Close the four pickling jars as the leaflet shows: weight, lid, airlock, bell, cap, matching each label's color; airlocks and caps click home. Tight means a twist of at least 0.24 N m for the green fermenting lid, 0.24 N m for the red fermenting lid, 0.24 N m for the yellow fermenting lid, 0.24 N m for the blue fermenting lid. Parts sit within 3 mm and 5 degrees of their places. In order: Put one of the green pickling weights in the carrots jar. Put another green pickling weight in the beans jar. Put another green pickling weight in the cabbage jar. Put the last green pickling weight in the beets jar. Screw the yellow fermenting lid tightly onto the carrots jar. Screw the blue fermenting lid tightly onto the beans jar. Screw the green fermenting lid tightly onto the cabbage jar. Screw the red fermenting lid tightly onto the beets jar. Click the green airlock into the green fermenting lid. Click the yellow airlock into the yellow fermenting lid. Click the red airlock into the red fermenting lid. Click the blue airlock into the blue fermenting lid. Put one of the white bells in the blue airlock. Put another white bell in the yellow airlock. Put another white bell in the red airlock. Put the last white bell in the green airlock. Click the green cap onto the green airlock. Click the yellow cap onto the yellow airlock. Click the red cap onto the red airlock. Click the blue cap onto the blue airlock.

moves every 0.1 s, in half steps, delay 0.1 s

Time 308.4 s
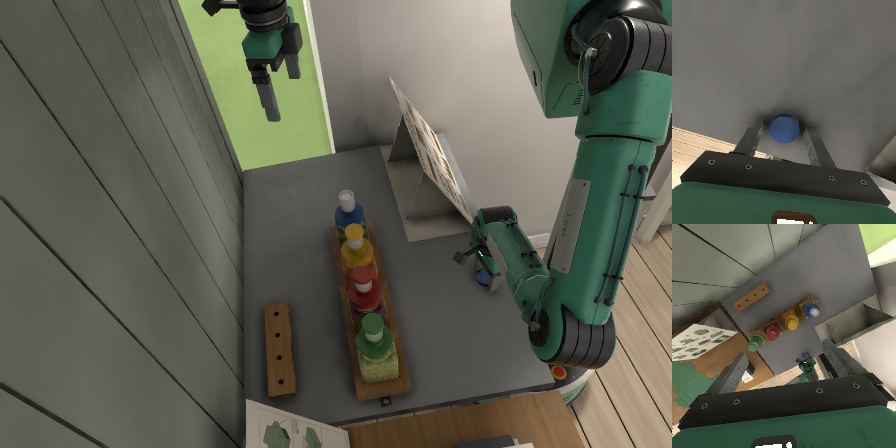C548 R464613424500600500522500598110e511555505 L561762426500600500471500596048e567672340

L502500502500500500460
L502500502500500500490
L502488502500500500490
L500466502500500500490
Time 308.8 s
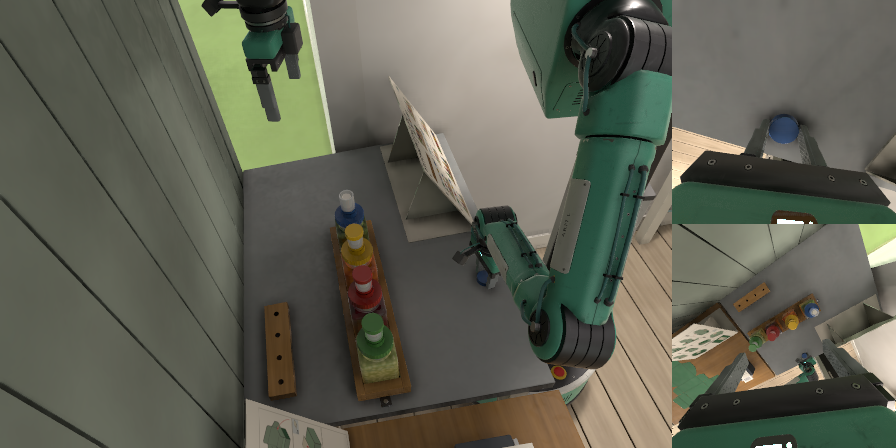C548 R464613424500600500522500598110e511555505 L561761426500600500471500596042e567672340

L496440504
L490418508
L478406513
L461400519
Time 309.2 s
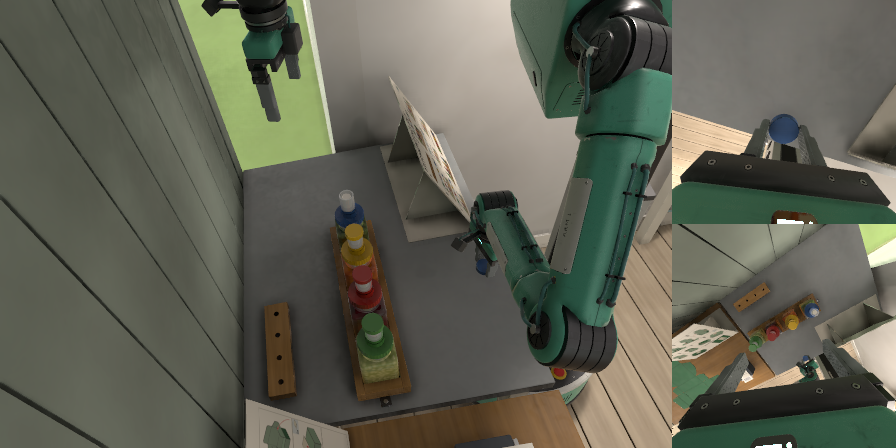C548 R464613424500600500522500598110e511555505 L558745427500600500470500596042e564668337

L443402526
L429410532
L417420538
L411430539
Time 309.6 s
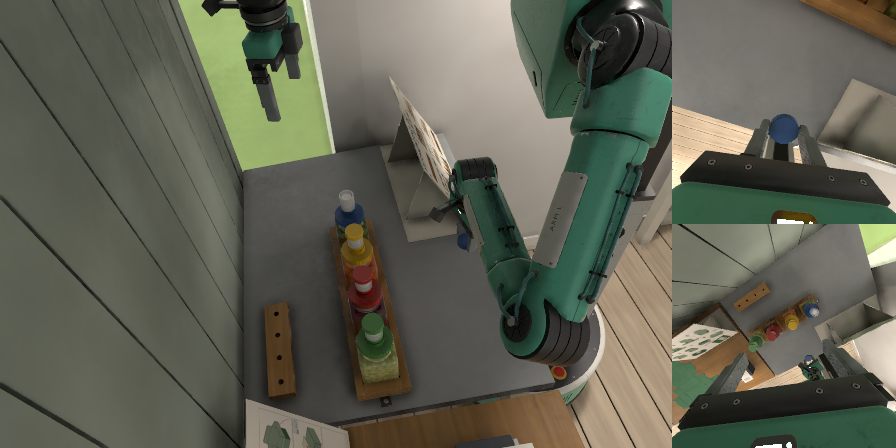C548 R464613424500600500522500598110e511555505 L546727432500600500471500596042e556666339

L405440539
L401448541
L401452543
L401456545
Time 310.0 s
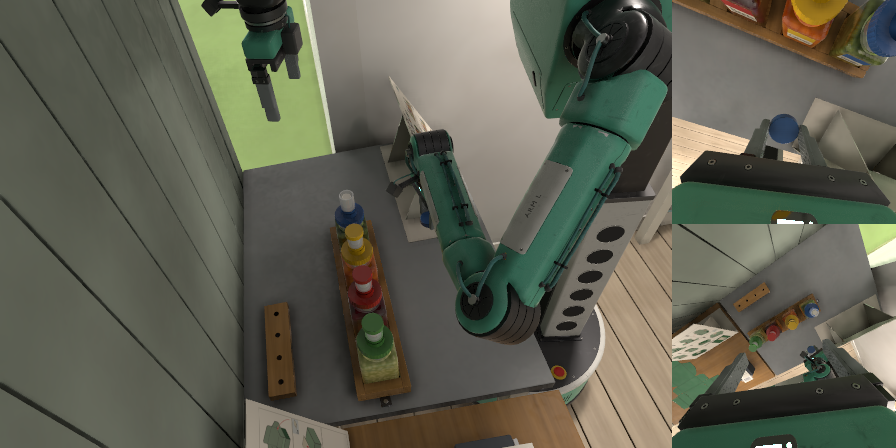C548 R464613424500600500522500598110e511555505 L521714441500600500471501596042e537663350

L401458545
L401460545
L401460545502498502500
L401458543
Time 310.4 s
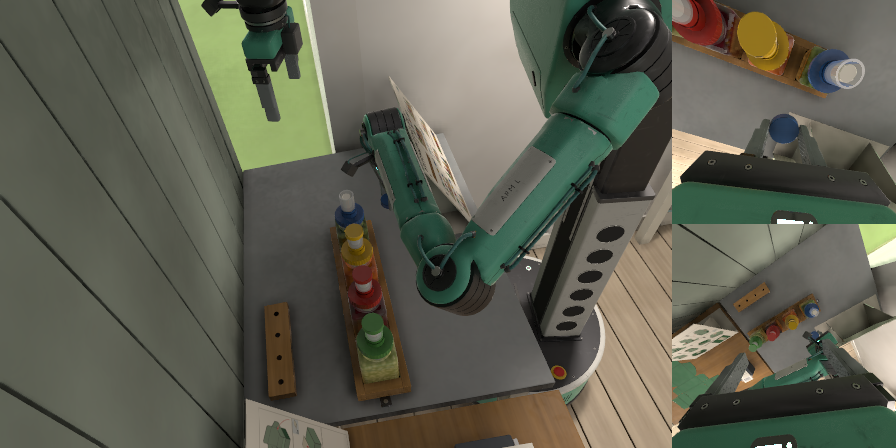C548 R464613424500600500522500598110e511555505 L499705451500600500470500595042e524659362

L411462539
L425466536
L447482526
L474504515
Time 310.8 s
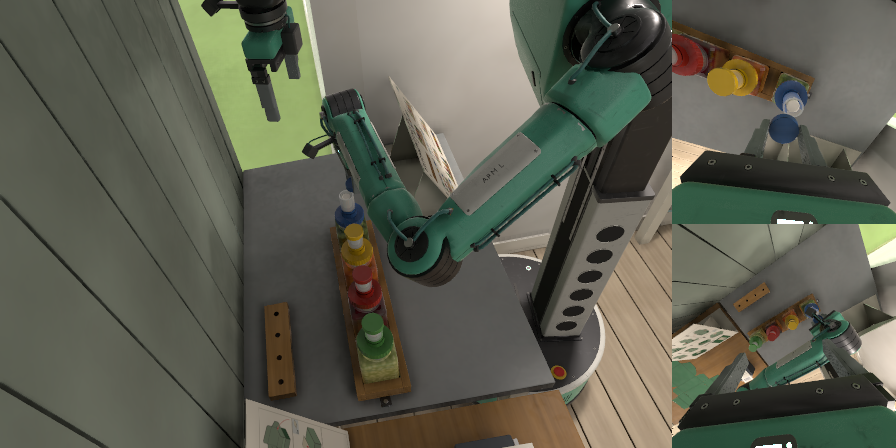C548 R464613424500600500522500598110e511555505 L482699458500600500470500595042e515655372

L494512506
L502506502
hold
hold
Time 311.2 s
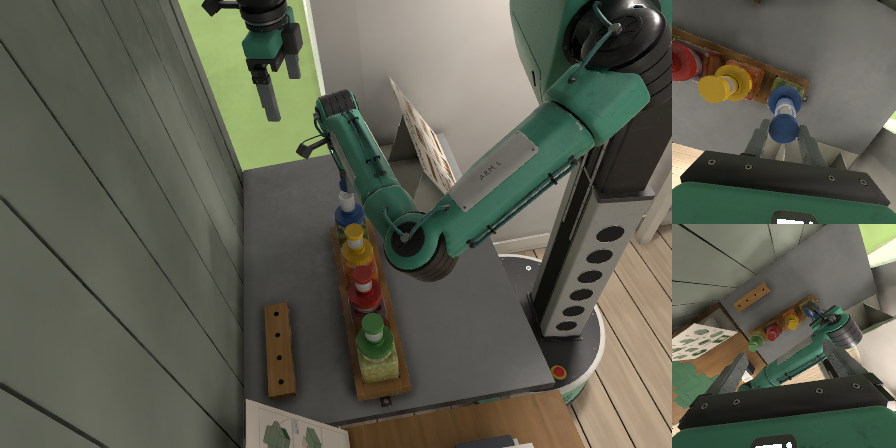C548 R464613424500600500522500598110e511555505 L481701459500600500470500595042e515655373

hold
L494514502
L486528500
L490528500
L498520500
